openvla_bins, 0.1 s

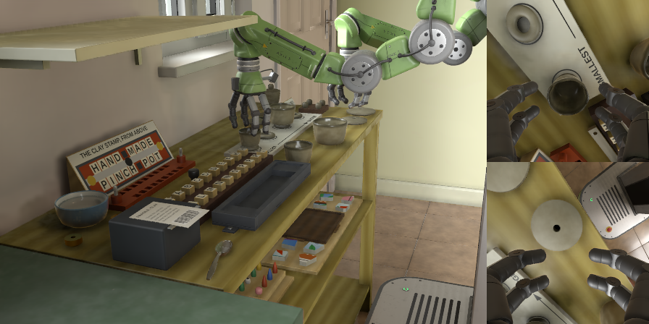R 327 -173 1764, 3 95 31, 52 25 -82, 48, tips 19 -32 131, 18 32 131, -18 32 131, -18 -32 131. L 17 -96 1512, 3 95 31, 52 25 -82, 79, tips 19 48 147, 18 -47 147, -18 -47 147, -18 48 147. Base. Camera 453, -3 -95 -31

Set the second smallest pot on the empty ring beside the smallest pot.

128 128 128 128 128 128 98 128 128 128 128 128 128 128 128 128 128 128 128 135 126 123 129 128 127 164 128 128 128 128 128 128 128 128 128 128 128 128 128 128 128
